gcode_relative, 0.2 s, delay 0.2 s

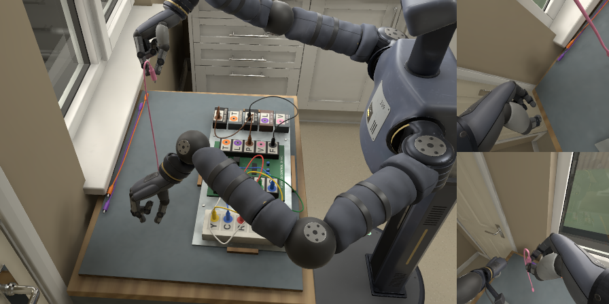R 674 86 413, -11 64 -76, 99 16 0, 0, tips 15 39 124, 15 59 127, 6 45 63, -10 43 56, -22 42 50. L 670 303 145, 0 37 -93, -100 1 0, 9, tips 15 -30 124, 15 -64 125, 7 -44 74, -10 -40 66, -21 -39 60. Base. Camera 445 889 977, 5 -70 -71, -100 -8 1

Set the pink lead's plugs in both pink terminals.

T1 G91 G1 X0.1 Y-10.2 Z-6.4 A0.2 B0.0 C-0.4 S0.0
T2 G91 G1 X0.0 Y-2.0 Z-0.2 A0.0 B0.0 C0.0 S9.3
